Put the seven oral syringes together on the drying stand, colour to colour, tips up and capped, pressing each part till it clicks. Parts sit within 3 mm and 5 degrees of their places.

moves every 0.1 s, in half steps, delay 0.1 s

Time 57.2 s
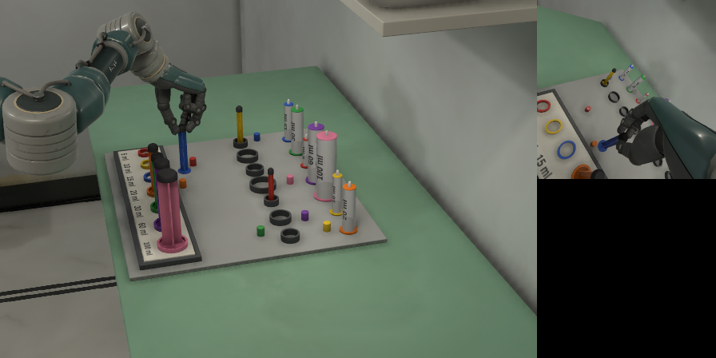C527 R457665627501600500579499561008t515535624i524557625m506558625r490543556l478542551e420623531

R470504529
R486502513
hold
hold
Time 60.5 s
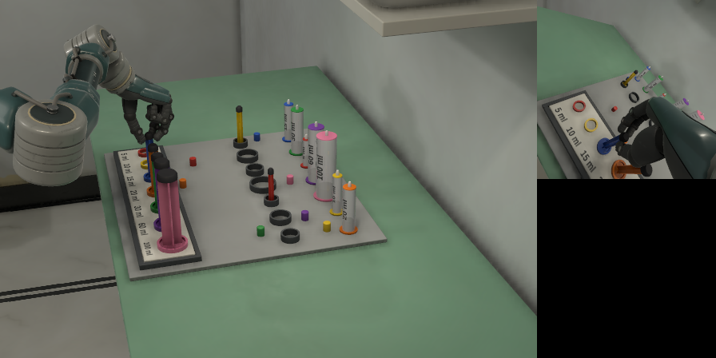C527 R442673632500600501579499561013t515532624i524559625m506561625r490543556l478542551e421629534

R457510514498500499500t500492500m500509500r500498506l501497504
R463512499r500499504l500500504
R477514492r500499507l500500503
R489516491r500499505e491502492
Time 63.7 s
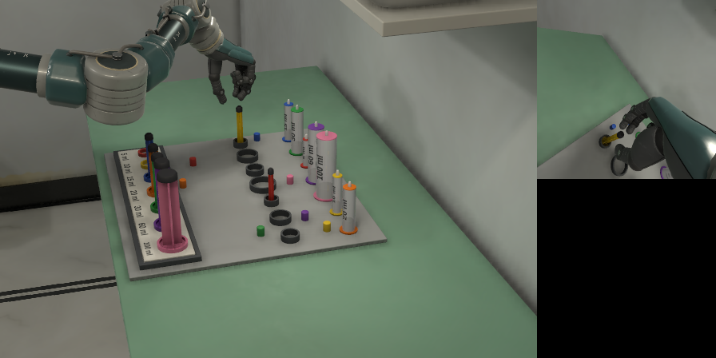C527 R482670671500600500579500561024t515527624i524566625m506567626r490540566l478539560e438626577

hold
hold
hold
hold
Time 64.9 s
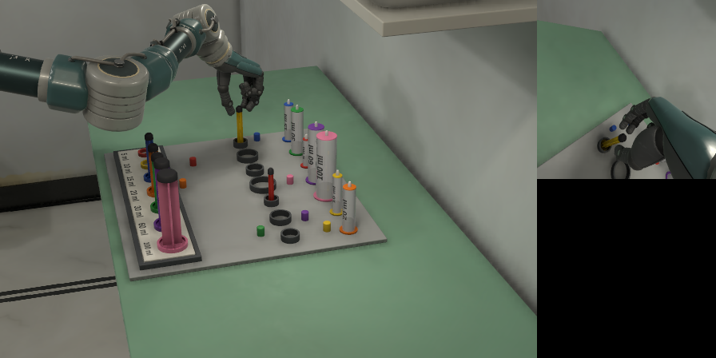C527 R485677672500600500579500561025t515527625i524566625m506567626r490540566l478539560e437629579

hold
Rt500504500i500498501m500497500
Rt500506500i500496501m500494500
Rt500506500i500495500
Rt500505500i500493500m500494500
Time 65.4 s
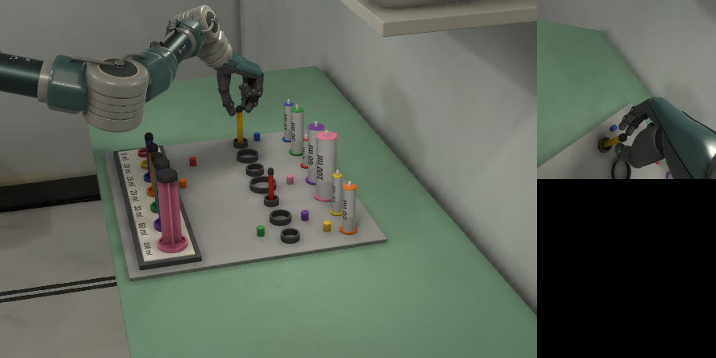C527 R485677672500600500579499561017t515531625i524564626m506562626r490540566l478539560e437630579

Rt500505500i500493500m500494500
Rt500505500i500494500m500494500
Ri500493499m500494499
Rt500504499i500497499m500498499
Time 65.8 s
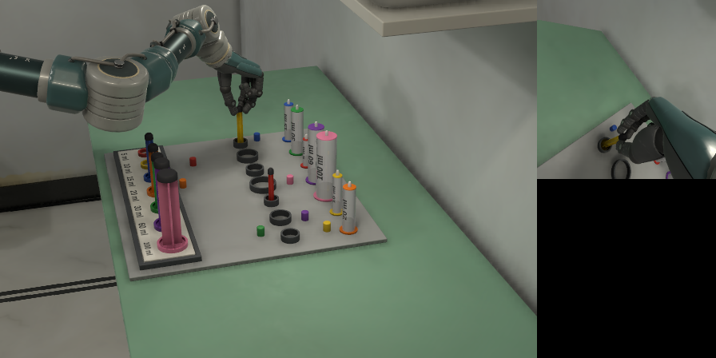C527 R485677672501600500579499561008t515534625i524557626m506557626r490540566l478539560e437630579

Rt501509497i499496498m500497498r500500498l501500498
Rt501514495i498495498m499496497r500500497
Rl501501497
Rt501513496i498492498m500494498r500500497
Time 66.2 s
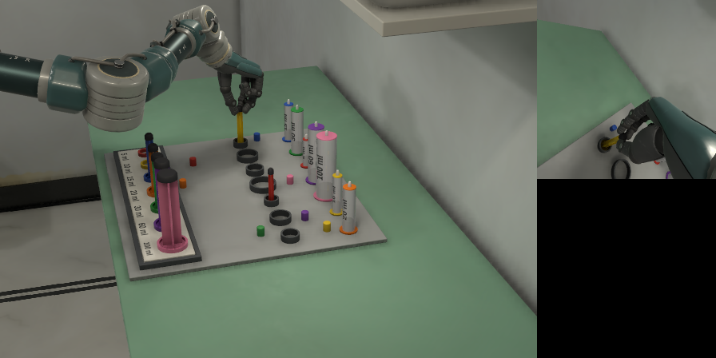C527 R485677672501600500579499561005t515536624i524557626m506556625r490540564l479539558e437630579

Ri499491497m500494497r500500497l501500497
Rr500500497l500500498
hold
R499496502t502513496i498493497m500495498r500500497l500500498
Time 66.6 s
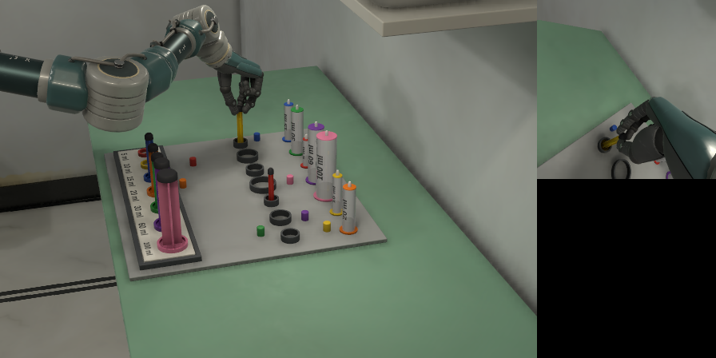C527 R485677672501600500579499561005t515536625i525555626m506556625r490540561l479540555e437630579

R499478502e504482502
R494458499r500501497l500501498
R477444488
R457444473
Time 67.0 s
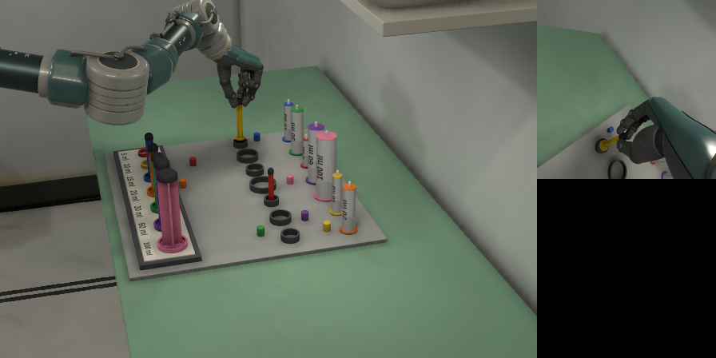C527 R485671672501600500579499561005t515536625i525556626m507556625r490541558l479540553e437627578

R432460455r500501499l500501499
R412482442
R401502436e484504426
R401512436r499501499l500501499e481506429
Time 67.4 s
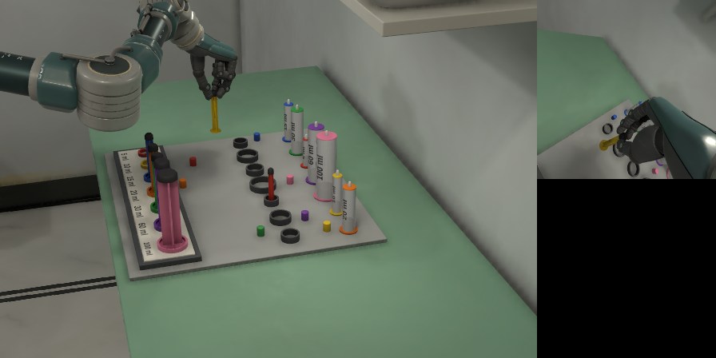C527 R470664662501600501579499561005t515536625i525556626m507556625r490542557l478541552e436624567

R406518440
R412520447
R431518459
R453512473
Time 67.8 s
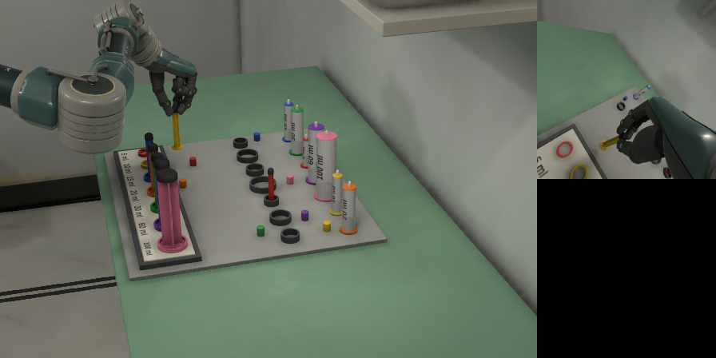C527 R452668650501600501579499561005t515536625i525556626m507556625r490542556l478542551e432626553

R477508488
R490504498
hold
Rt503513496r500501500
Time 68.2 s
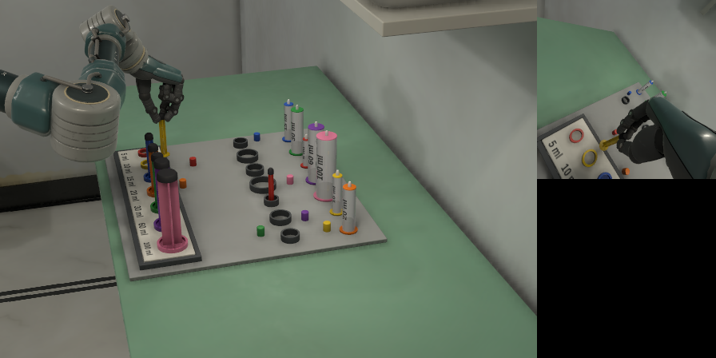C527 R448669648501600500579499561005t515536625i525556626m507556625r490542556l478542551e430628549

hold
hold
hold
R487500499
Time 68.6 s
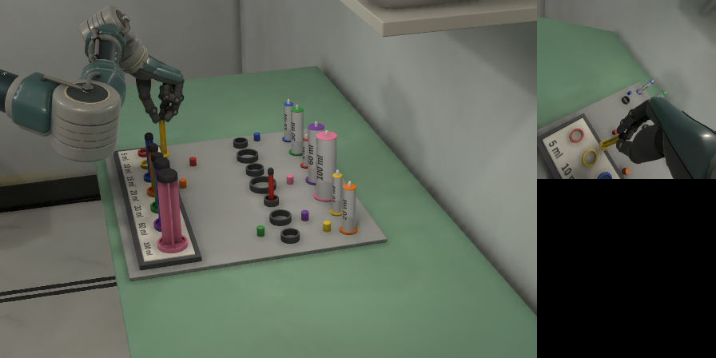C527 R448669648501600500579499561005t516536625i525556626m507556625r490543556l478542551e430628549

R476500494
R466500492
R465502491
R469504495
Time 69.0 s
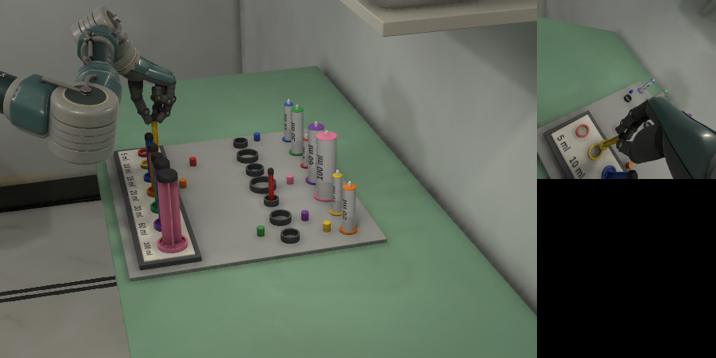C527 R443669646501600500579499561005t516536625i525556626m507556625r490543556l478542551e430628548

R479506498
R491508501e499498497
R497510501
R499510502
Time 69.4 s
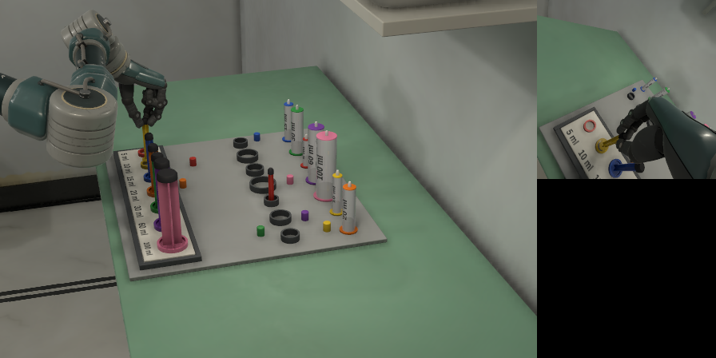C527 R440671645501600500579499561005t516536625i525556626m507556625r490543556l478542551e429629548

R497512501
R498510499502500501500
R499508497504500502500
hold
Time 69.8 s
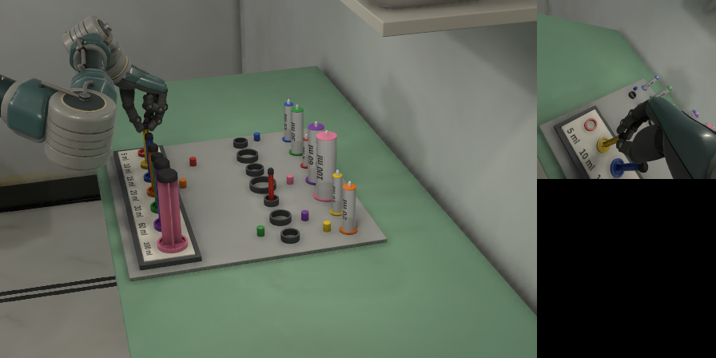C527 R440673645500600501579499561005t516536625i525556626m507556625r490543556l478542551e429630547

hold
hold
R498502504
R498504504t502510497i498494498m500496498
R497504501t501503499i499498499m500499499
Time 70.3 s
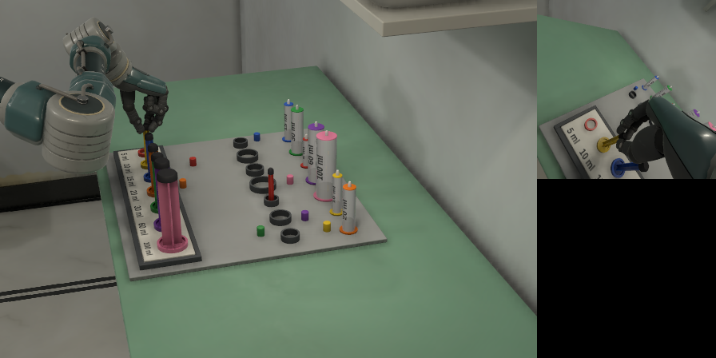C527 R440673645500600502579499561005t516536625i525556626m507556625r490543556l478542551e428631546

R497504501t500499500i500501500m500501500
Rt500499500i500501500m500501500
R496504505t500498500i500502500m500502500
R487504514t500498500i500502500m500503500
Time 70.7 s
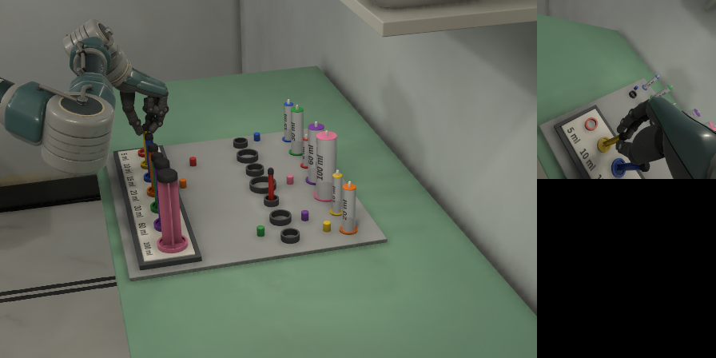C527 R440674645500600502579499561008t516534625i525558626m507557625r490543556l478542551e428631546

R476504525498500499500t500495500i500506500m500507500r500499501l500499501
R463504525496500498500t500490499i500511499m500511500r500500503l501498505
R455506518i499510499m500510500r500498506l500499503
R463510504498500499500t500494500i499506500r500499503l501498505
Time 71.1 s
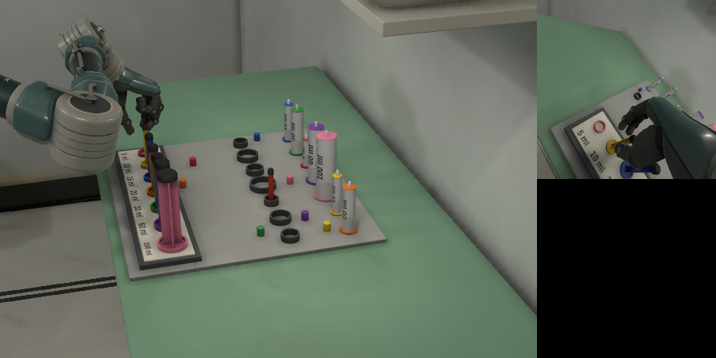C527 R435675649500600501579499561024t515527624i525566625m507566625r490542558l478541554e430633551

R477514492r500497504l500500503
R488516493r500498504
R494518498l500500502
R497522501t500501500
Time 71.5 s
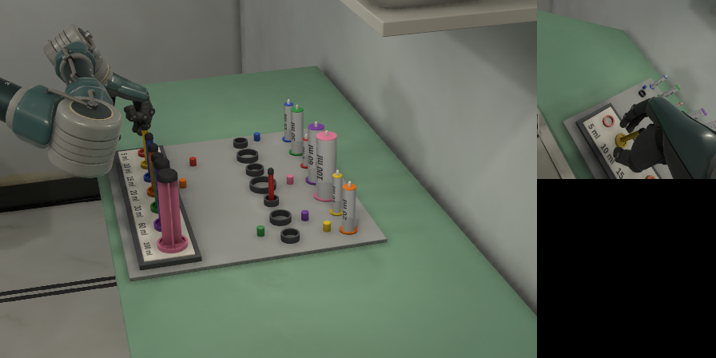C527 R431678648501600500579499561032t515523625i524570626m507570625r490539564l478540557e429635552

R498528499r500501501
R496530498r500501501l501500501e492510492
R493540497r500501502
R494538498r500501502
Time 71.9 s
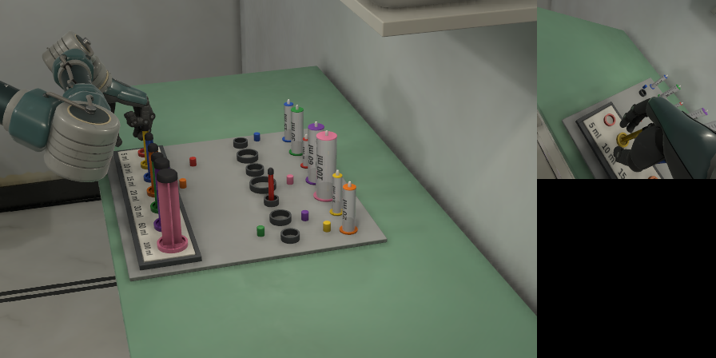C527 R431680648504600501579497561031t515524625i524570626m507570625r490540565l478540559e428637551

R493538497l500499501
hold
hold
R494518498
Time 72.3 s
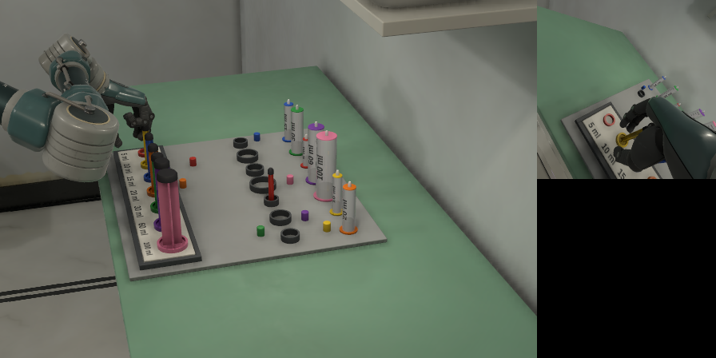C527 R431680647506600501579495561031t515524625i524570626m507570625r490540566l478539560e428637551

R494494498
R498458499r500501501
R502422501
R509408504r500500499e517440501
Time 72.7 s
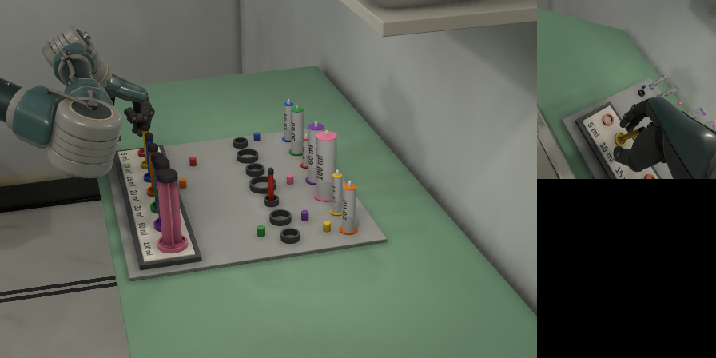C527 R431675647502600500579499561031t515524625i524570626m507570625r490541567l478539560e429635551

R521422507t500503500i500496500m500497500r500499499e514444504
R544456504i500498500m500499500
R563490495t500508498i500496499m500497499r500500498l501500498
R580510476t500501500i500499500m500499500r499500500l501500500
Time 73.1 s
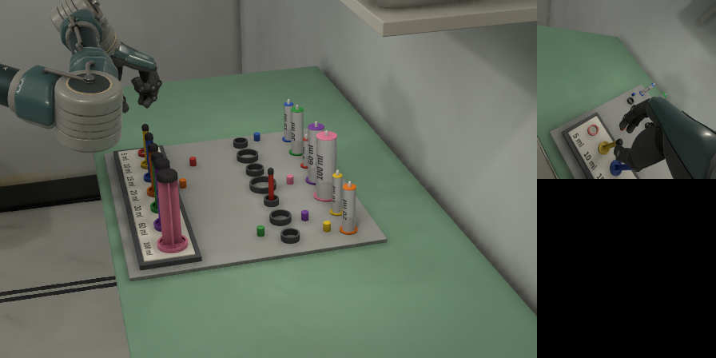C527 R437662647500600500579500561027t516527624i524567626m507568625r490540566l478539560e432625551

R589516460t500504499i500497499m500498499r500500499l500500499
R592516448t499498501i500500501m500499501r500500501l500500501
R589516445t500501500i500499500m500499500e473496451
R588516442t500498500i500501500e475494457
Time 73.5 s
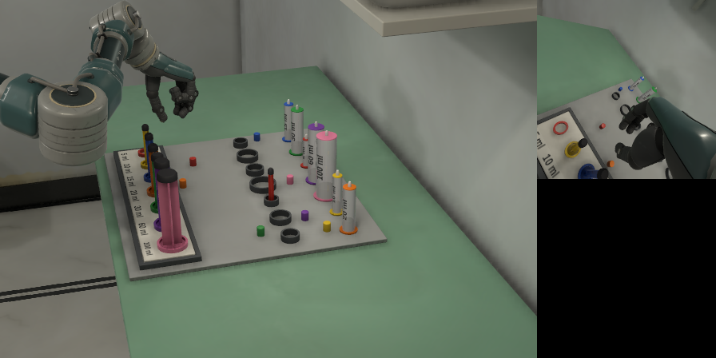C527 R456666638500600500579500561022t515529624i524566626m507567625r490540566l479539559e427626543

R588516442t500499500e478496464
R586518441
R588516442
R588516442
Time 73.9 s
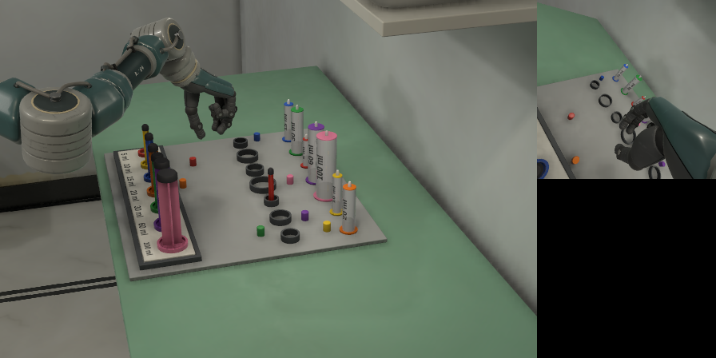C527 R474669626500600500579500561023t515528624i524566625m507566625r490540566l479539560e423625535

R587516444
R583516444
R576514450
R558510462
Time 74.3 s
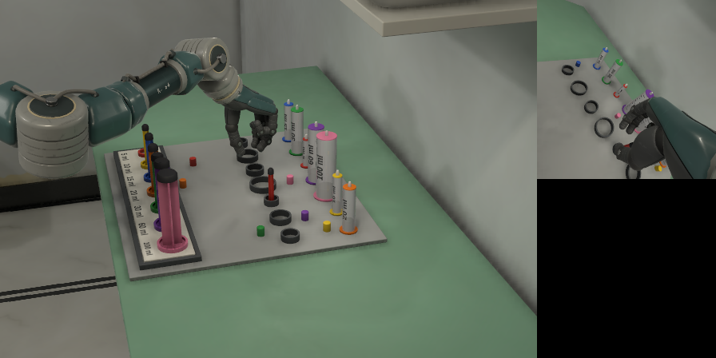C527 R492672614500600500579500561023t515528624i524566625m507566625r490540566l479539560e422626534

R537506475
R517502490e503494503
hold
R499498502
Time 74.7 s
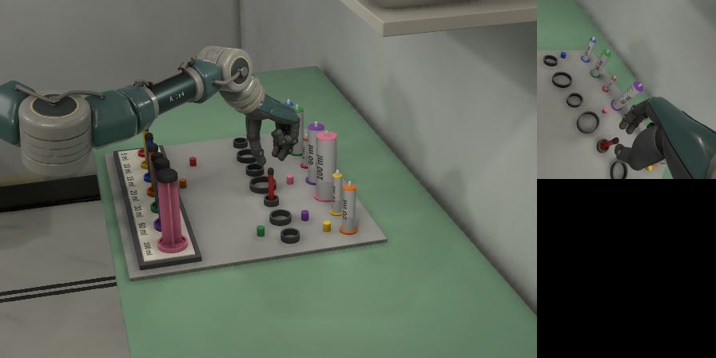C527 R499674609500600500579500561023t515528624i524566625m507566625r490540566l479539560e422626535

hold
R497500501
R497506501
R497512503
R497522503
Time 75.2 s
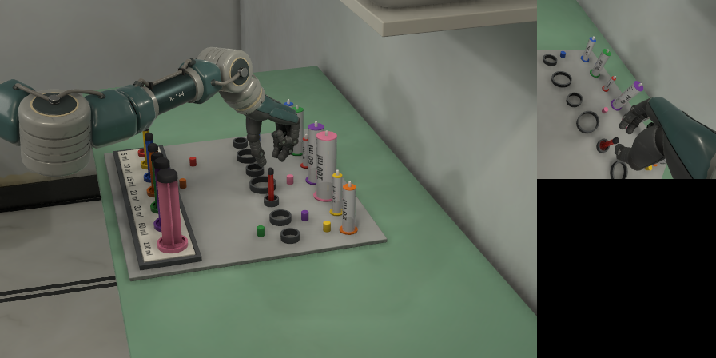C527 R499675608500600500579500561023t515528624i524566625m507566625r490540566l479539560e422626535

R497526503
R497526501
R497518501
hold
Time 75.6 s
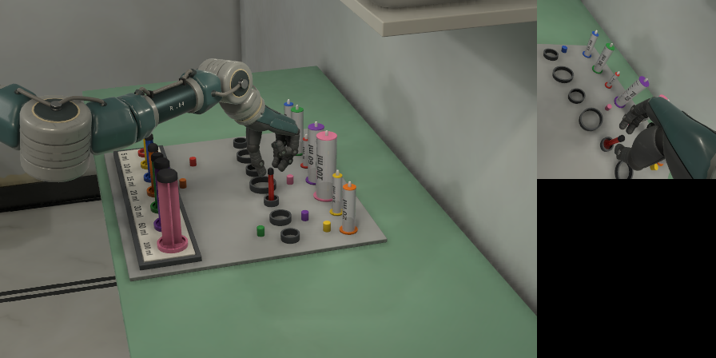C527 R499680608500600500579500561023t515528624i524566625m507566625r490540566l479539560e422628535

R497502501
hold
Rt500504500i500496500m500496500
hold
Rt500504500i500496500m500496500
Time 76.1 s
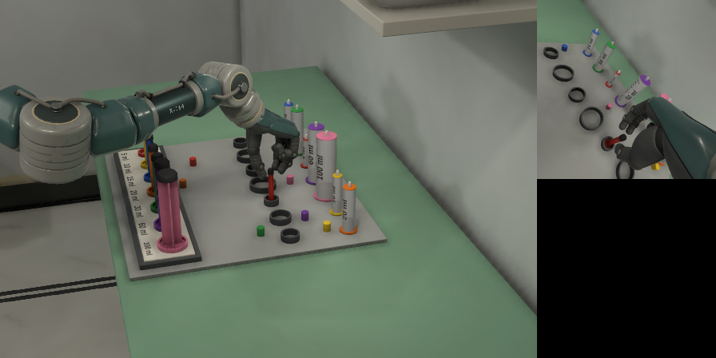C527 R499680608500600500579500561020t515530624i524564625m507564625r490540566l479539560e422629535

Rt500504500i500496500m500496500
Ri500496500m500496500
Rt500504500i500496500m500496500
Rt500504500i500495500m500496500
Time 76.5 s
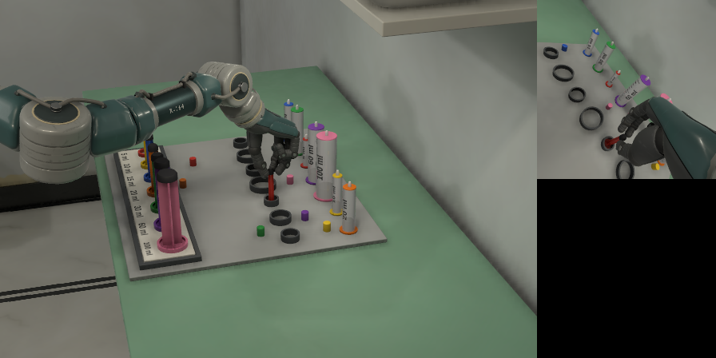C527 R499680608500600500579500561010t515534624i524559625m507559625r490540566l479539560e422629535

Rt500504500i500495500m500496500
Rt500502500i500495500m500495500
Rt500502499i500499499m500500499
Rt500507498i499498499m499499499r500500499l500500499
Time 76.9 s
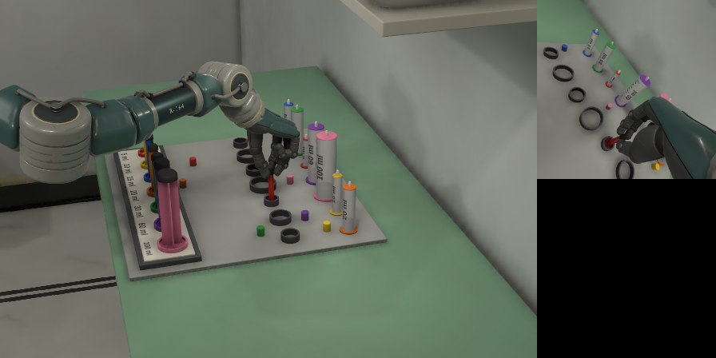C527 R499680608500600500579500561005t515536625i524555626m507555626r490540566l479539560e422629535

Rt501512496i499497498m499497498r500500497l501500497
Ri499495498m499495498
Ri499494498m500494498r500500497l501501497
Ri498494498r500500497l501500497
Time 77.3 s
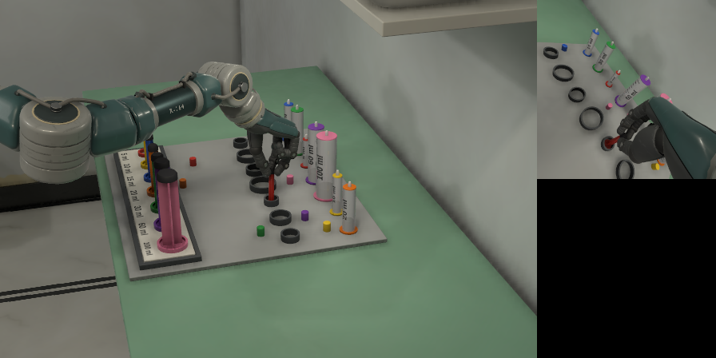C527 R499680608500600500579500561002t515539624i524555625m506556625r490540563l479539557e422629535

Rl500500498
Rr500500497l500500498
R498488504
R497468503r500501497l500501498
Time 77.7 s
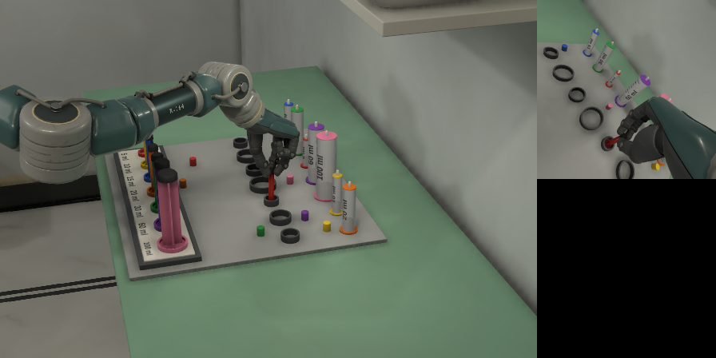C527 R499680608500600500579500561002t515538624i524555625m506555625r490540560l479539554e422629535

R490446509
R476430520
R457432540r500501498l500501498
R437446560
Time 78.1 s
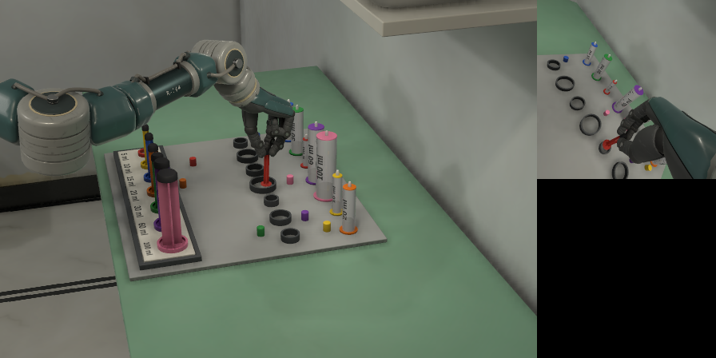C527 R495668612501600500579499561002t515538624i524555625m506555625r490541557l478540552e422624534

R423470573e510484511
R418486580r499501499l500501500
R416498579
R414504578
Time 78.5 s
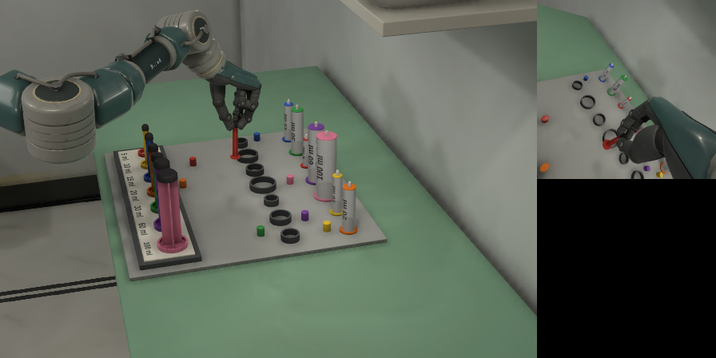C527 R481664626501600500579499561002t515538624i524555625m506555625r490542556l478542551e424622536

R414510578
R415512581
R416514579e525510552
R416512579
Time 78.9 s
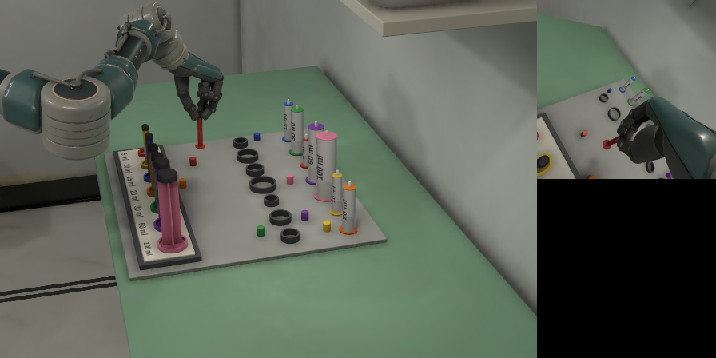C527 R464666642501600500579499561002t515538624i524555625m506555625r490542556l478542551e428624544

R417514575
R421518573
R435522559
R458524541
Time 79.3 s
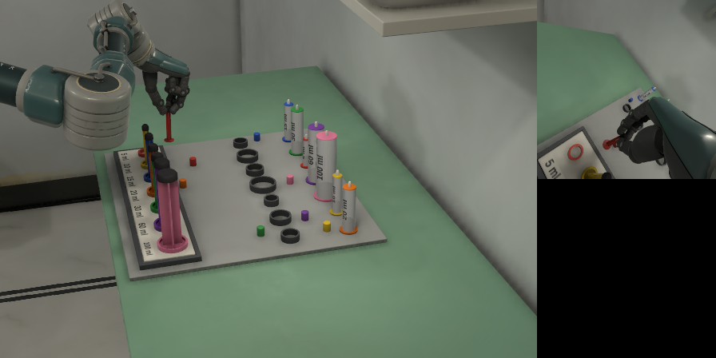C527 R448669657501600500579499561002t515538624i524555625m506555625r490542556l478542551e433627557

R479522519
R491512507
hold
hold
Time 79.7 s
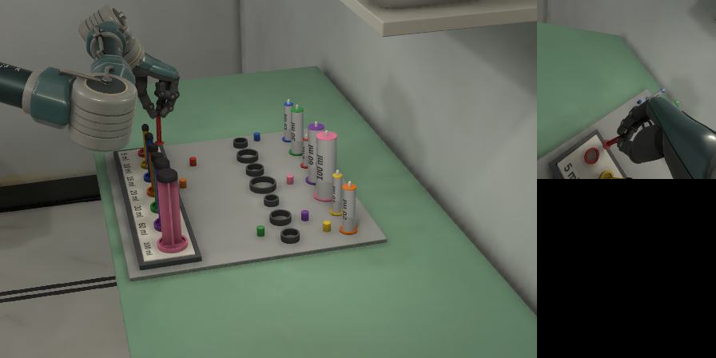C527 R445673660501600500579500561002t515538624i524555625m506555625r490542556l478542551e434630563

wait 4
R489500500
R478500499
R468502497
R465504496e499500502
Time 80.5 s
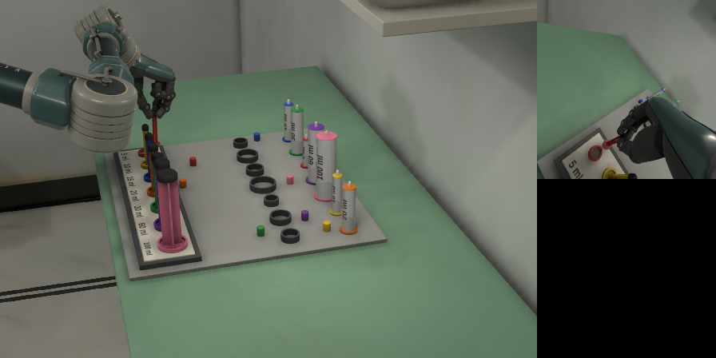C527 R442673660501600500579499561002t515538624i524555625m506555625r490542556l478542551e434631563

R471506496
R483506499
R491508501
R495508502
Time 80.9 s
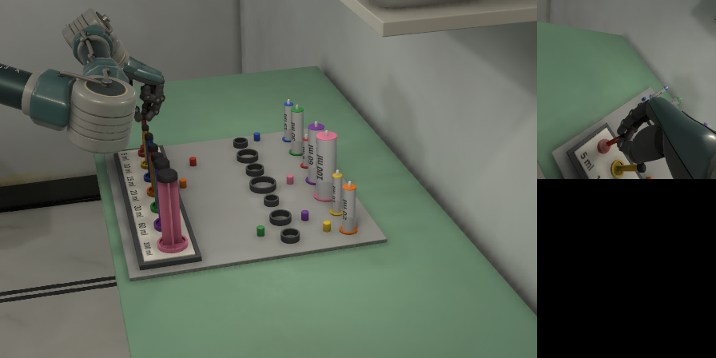C527 R437674659501600500579499561002t515538624i524555625m506555625r490542556l478542551e434631563

R497510501t500509497m500495497r500501500
R499512502
R498512499501500498500
R498508499503500499500
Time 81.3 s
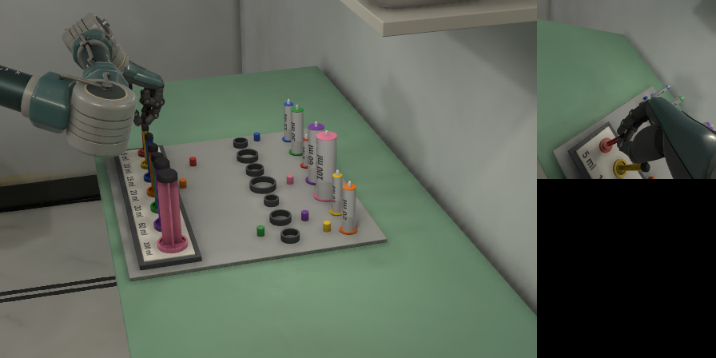C527 R437676659501600500579499561002t515538624i524555625m506555625r490543556l478542551e434633563

R497504497507500499500
R497502497507500499500
R496500498505500498500
hold
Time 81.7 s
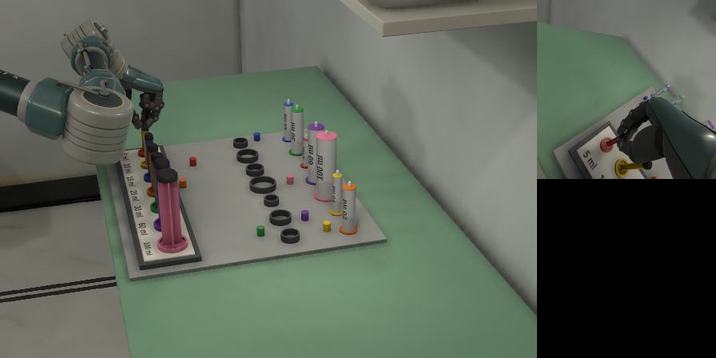C527 R437677658502600504579496561002t515538624i524555625m506555625r490543556l478542551e432635560

hold
R499502502
R497504501t500507498i499496499m500496499
R497504501t500502499i500499499m500499499
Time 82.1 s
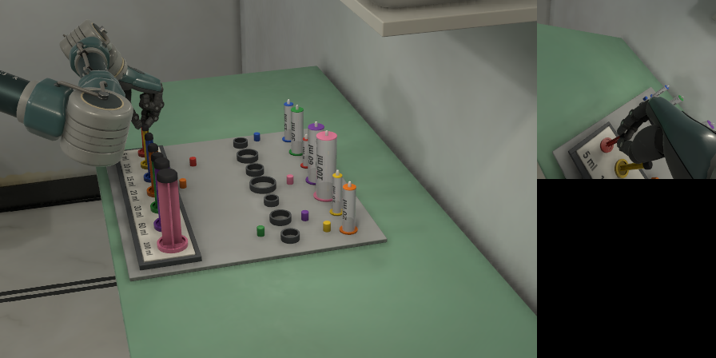C527 R437677658502600505579496561002t515538624i524555625m506555625r490543556l478542551e432635559

Rt500499500i500501500m500501500
Rt500499500
R496502505t500498500i500502500m500502500
R487504514497500501500t500498500i500503500m500503500
R476506525495500502500t500494500i500507500m500507500r500499501l500499501
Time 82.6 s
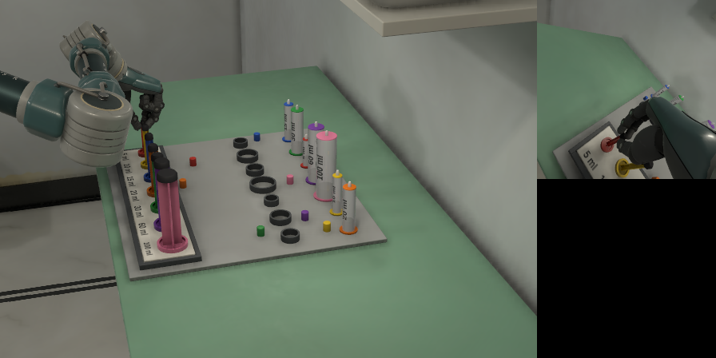C527 R437678659502600505579496561006t515536624i524557625m506557625r490543556l478542551e432635559

R465506526493500501500t500490500i500511500m500511500r500500503l500500503
R459508519493500501500r500498506l500499504
R465512505r500499503l501497504
R477514492r500497504l501498504
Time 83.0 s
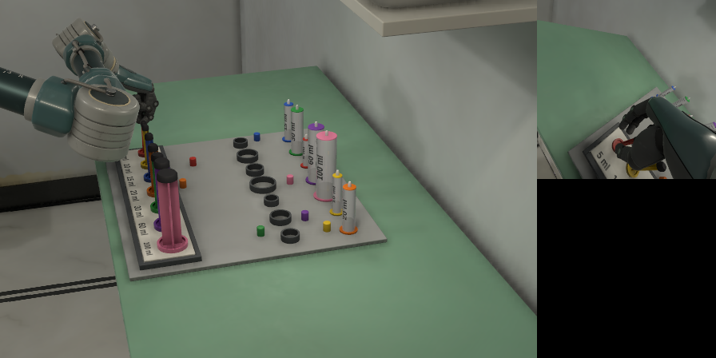C527 R431679663501600501579499561025t515527624i524567625m507567625r490542559l478541554e433637567

R489516491r500498503l501499504
R494516498r500499503e498502495
R497522501r500500502
R498528499t500499500
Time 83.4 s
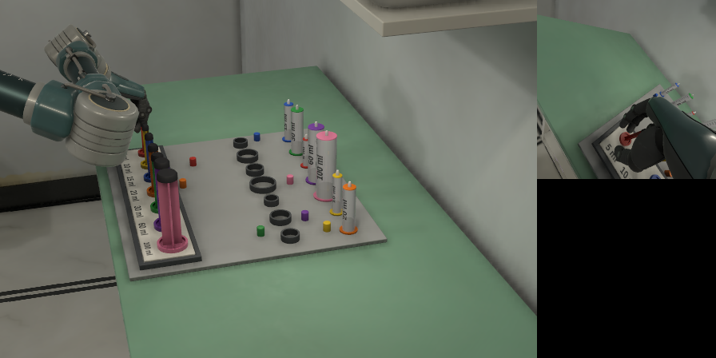C527 R428682661500600500579500561028t515525624i524569625m507569625r490539564l479539559e433639567

R494532498r500501502
R493540495
R495540496
hold
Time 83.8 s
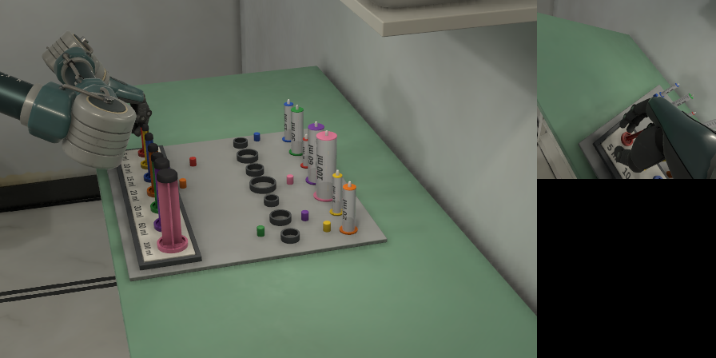C527 R428684661504600501579496561029t515525624i524569625m507569625r490540565l479539559e432640566

Rr500501502
hold
R497534497
R497516497
